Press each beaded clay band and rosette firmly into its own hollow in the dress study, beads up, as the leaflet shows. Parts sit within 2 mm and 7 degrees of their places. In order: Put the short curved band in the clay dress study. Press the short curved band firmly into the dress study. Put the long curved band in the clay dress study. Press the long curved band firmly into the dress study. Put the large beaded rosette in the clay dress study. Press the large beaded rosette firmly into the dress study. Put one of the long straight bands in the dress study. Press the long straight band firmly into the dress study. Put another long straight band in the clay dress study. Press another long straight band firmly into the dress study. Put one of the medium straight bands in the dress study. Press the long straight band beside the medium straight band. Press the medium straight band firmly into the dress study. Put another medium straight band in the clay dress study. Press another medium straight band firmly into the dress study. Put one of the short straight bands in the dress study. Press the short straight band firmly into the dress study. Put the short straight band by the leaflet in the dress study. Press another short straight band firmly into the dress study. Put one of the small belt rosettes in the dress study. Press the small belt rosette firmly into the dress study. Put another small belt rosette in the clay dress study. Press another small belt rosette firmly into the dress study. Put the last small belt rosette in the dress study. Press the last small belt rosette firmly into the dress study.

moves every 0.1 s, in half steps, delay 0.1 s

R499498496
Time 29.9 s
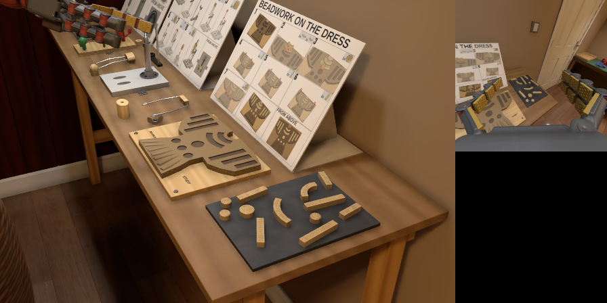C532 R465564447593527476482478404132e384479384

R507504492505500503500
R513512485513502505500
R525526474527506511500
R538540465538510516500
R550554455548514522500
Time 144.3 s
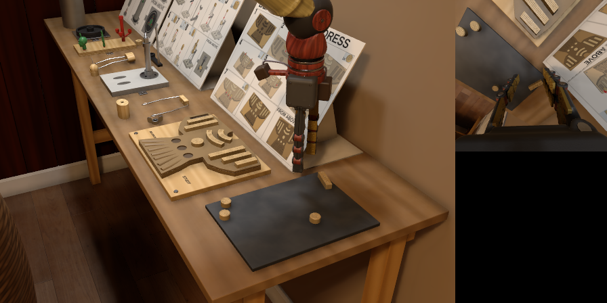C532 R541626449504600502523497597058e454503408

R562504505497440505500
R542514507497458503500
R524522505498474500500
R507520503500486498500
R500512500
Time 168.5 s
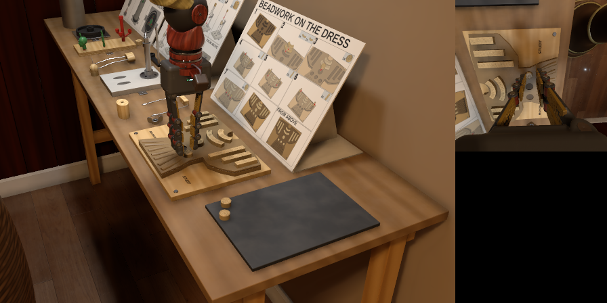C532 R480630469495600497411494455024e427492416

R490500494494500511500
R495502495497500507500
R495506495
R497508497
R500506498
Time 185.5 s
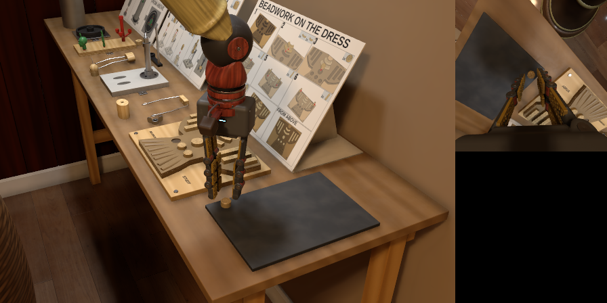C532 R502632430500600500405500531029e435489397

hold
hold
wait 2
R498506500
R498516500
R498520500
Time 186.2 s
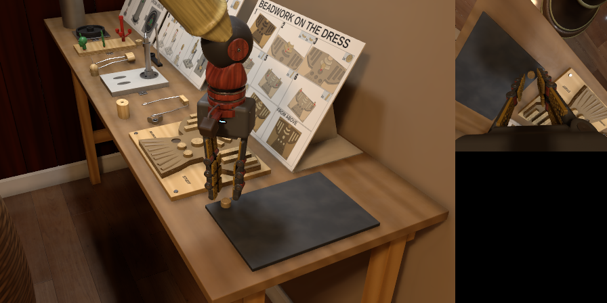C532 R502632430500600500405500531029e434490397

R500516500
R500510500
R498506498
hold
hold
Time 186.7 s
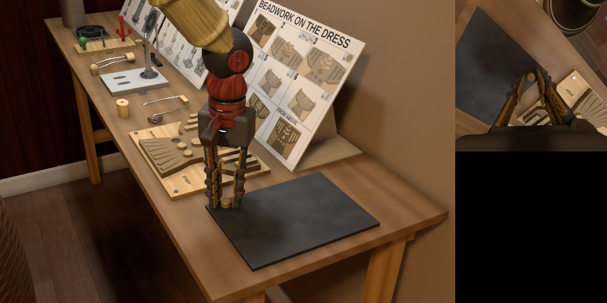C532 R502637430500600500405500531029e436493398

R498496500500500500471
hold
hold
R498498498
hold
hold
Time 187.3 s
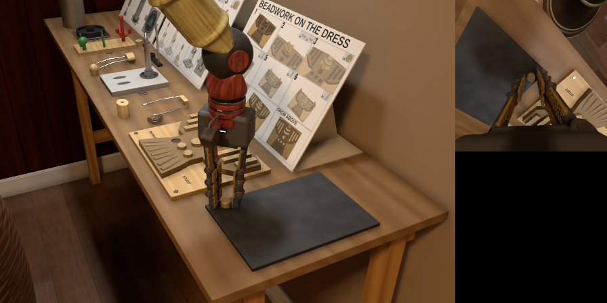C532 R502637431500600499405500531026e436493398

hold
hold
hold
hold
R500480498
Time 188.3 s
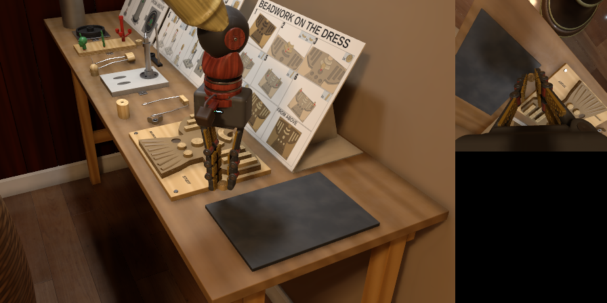C532 R500628435500600500405501531018e432487398

R451490596
R451496596
R451498594
R451496594
R452496592
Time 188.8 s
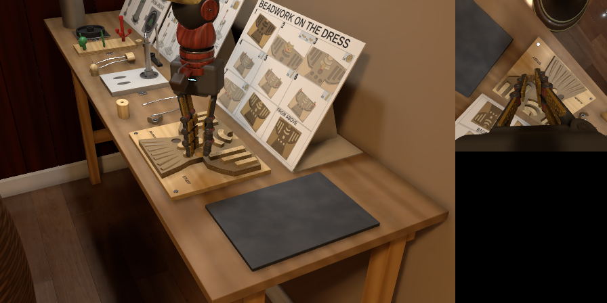C532 R487625459500600499405501531018e426487409

R455500587
R459502576
R467504564
R475508546
R482514530
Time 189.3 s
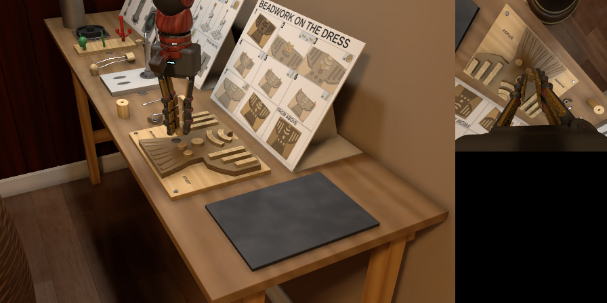C532 R476626481500600499405501531018e423490420

R491516514
R499512504
R502506498502500500500
hold
R499496496
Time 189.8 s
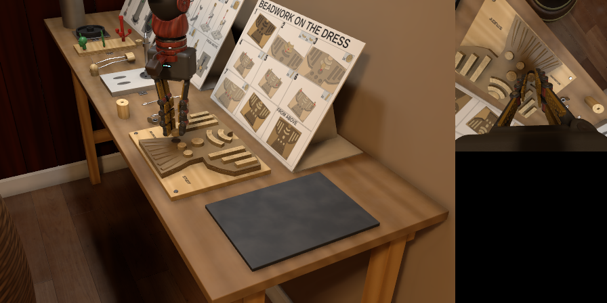C532 R474630486500600500405500531018e423492423

hold
hold
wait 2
R501496496
hold
hold
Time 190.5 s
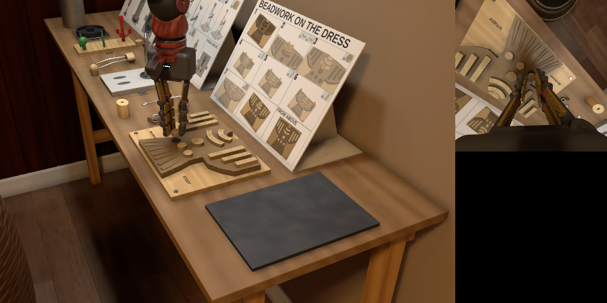C532 R474630486500600500405500531018e423492423

hold
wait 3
R500504498
R500510498
R500512498
R500510498
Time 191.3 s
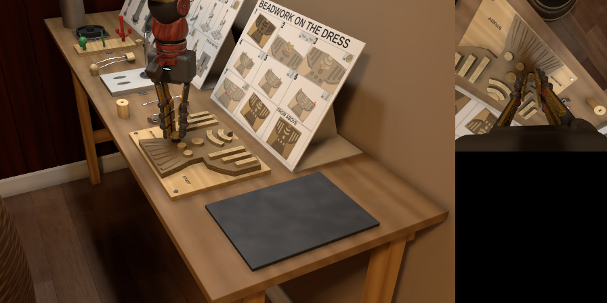C532 R474631486500600500405500531018e424493424

R500508498
R499506496
R500502498
R499502496
hold
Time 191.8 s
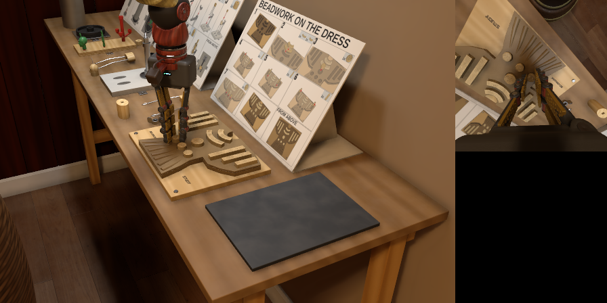C532 R474634486500600500405500531018e424494424

hold
R500500498500500500510
R500500498500500500506
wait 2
Re494518493
Re494518493
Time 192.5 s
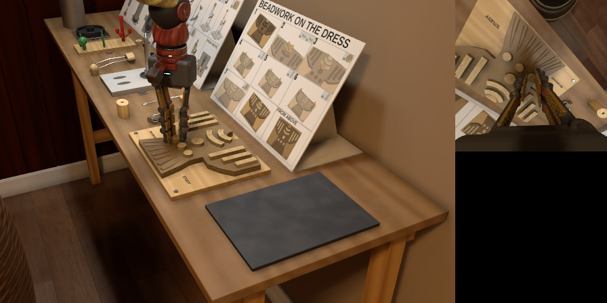C532 R474634486500600500405500531019e424495425

R499494496
R499484496
R497478497503500503500
R494478499504500507500
R488486503505500513500
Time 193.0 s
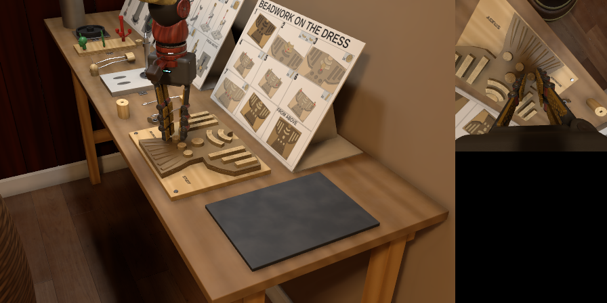C532 R473632486499600500405499531024e423495423

R485490505506500519500
R484496503506500519500
R490500500505500513500
R494502499
R497506497
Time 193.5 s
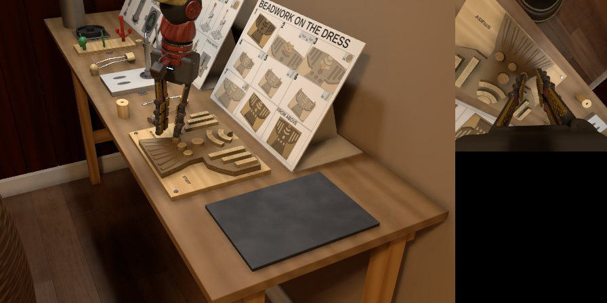C532 R470630487486599504406485531024e426495422

R497508497
R499506496
R499508496
R499510496
hold
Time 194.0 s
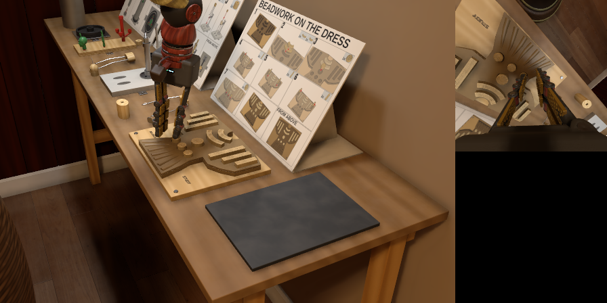C532 R470631487486599505406485531024e427496423

hold
hold
R495498497
R496490499
R496482499
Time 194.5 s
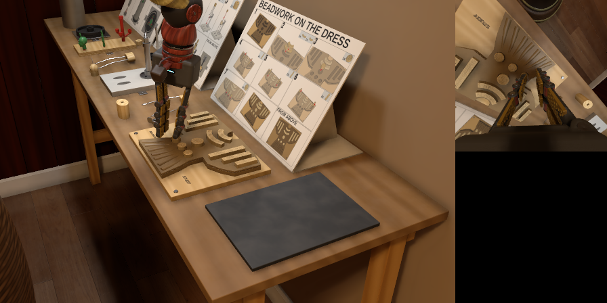C532 R470632487486599505406485531024e427496423

R498478498
R499482496
hold
hold
hold
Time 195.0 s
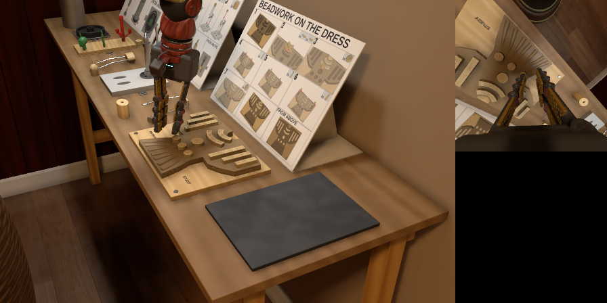C532 R470629487485599505406485531024e426494422

R500478498502500500500
R500458498505502497540
R502444498513502485540
R501446496521502475540
R502448498526502468540
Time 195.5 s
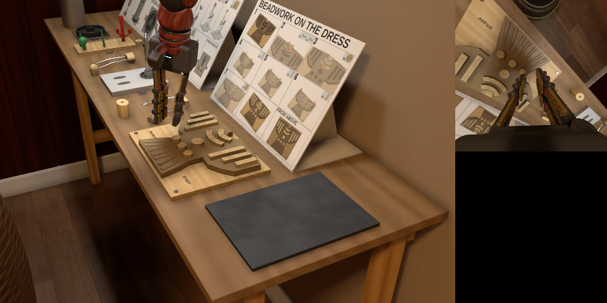C532 R470622487490599509406487531024e422489418

R502454500525502466540
R504460499525502466540
R504462499526502468540
R504462499524502470540
R502462500521502473540
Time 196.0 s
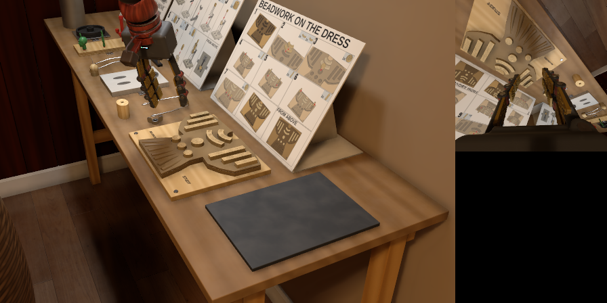C532 R470612487516594530405506532053e407480402

R502462498518502478540
R502464498513502483540
R502468500508500490540
R502478500503500495539
R502488498502500500500
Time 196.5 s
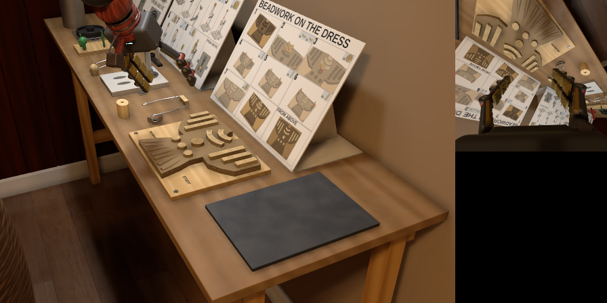C532 R471602488535582545409520535102e399476394

hold
hold
hold
hold
hold
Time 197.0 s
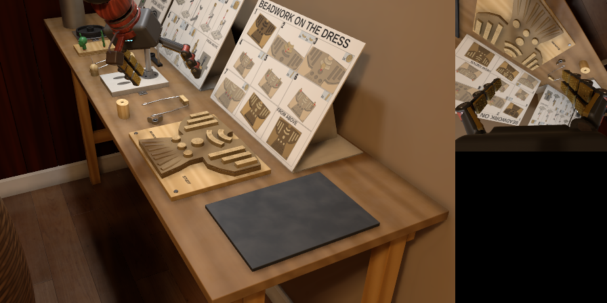C532 R471601488535582546409519535132e399475394

hold
hold
hold
hold
hold
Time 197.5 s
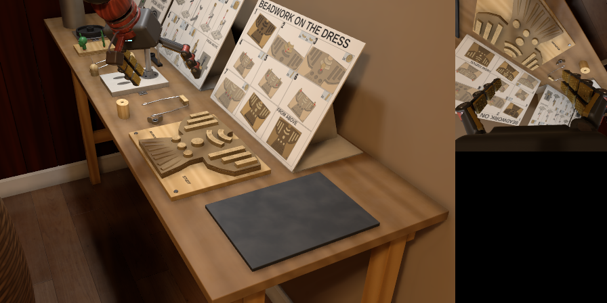C532 R471601488535582545409519535132e399475394

hold
hold
hold
hold
hold
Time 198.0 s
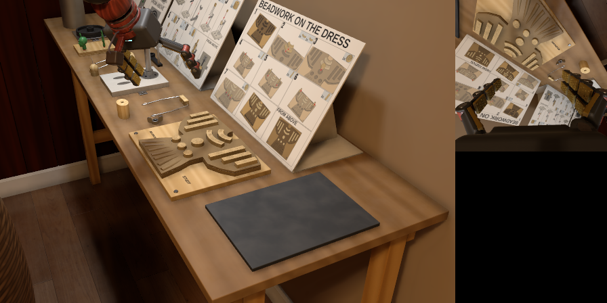C532 R471601488535582545409519535132e399475394

done
